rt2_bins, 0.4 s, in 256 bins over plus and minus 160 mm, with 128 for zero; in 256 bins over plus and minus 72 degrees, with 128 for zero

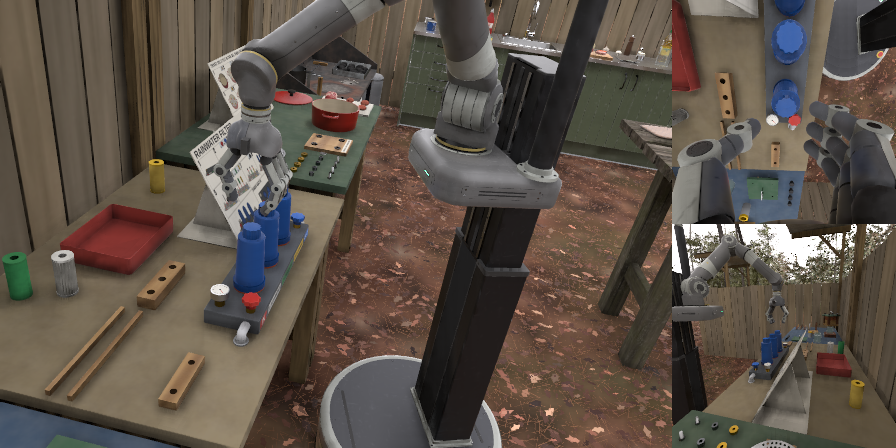R 557 101 281, 0 0 -100, -94 34 0, 62, tips 0 -44 176, 30 41 178, 0 41 178, -30 41 178. Base. Camera 595 1159 813, -19 -86 -48, -98 15 12

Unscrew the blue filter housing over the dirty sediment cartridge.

0 127 127 120 128 128 128 156 128 130 128 128 126 128 128 126 128 128 126 128 128 128 128
